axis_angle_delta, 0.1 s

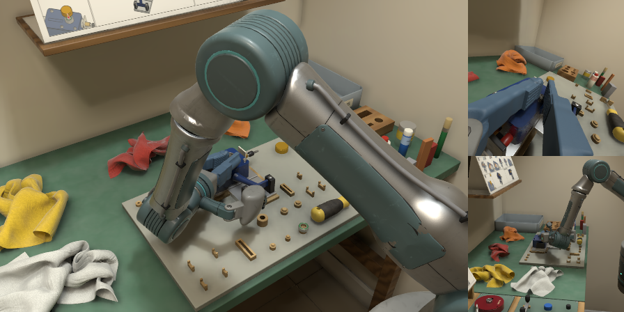R 589 -74 100, 31 -94 -14, -95 -32 0, 8. Base. Camera 13 436 695, 59 -53 -60, -66 -75 0

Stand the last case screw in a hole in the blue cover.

position: 0.0 0.0 -0.2; gripper: 0.8
base: 0.0 0.0 0.0
